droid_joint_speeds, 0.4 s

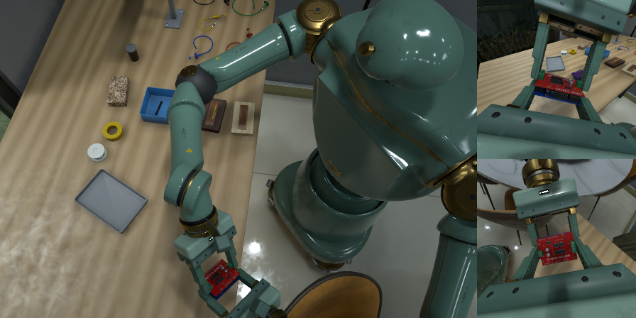R joints 93 11 -66 81 -119 83 114, 581 93 218, 12 63 -77, 94 19 30, 68. L joints 58 41 -37 100 117 -63 139, 588 102 190, 29 -89 -35, -94 -20 -27, 69. Torso joints 218. Camera 606 191 984, -23 -34 -91, -84 54 1

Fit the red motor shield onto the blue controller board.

[-0.05, 0.00, -0.01, 0.03, -0.06, -0.08, 0.05, 0.47, 0.00, 0.00, 0.00, 0.00, 0.00, 0.00, 0.00, 0.47, 0.000]
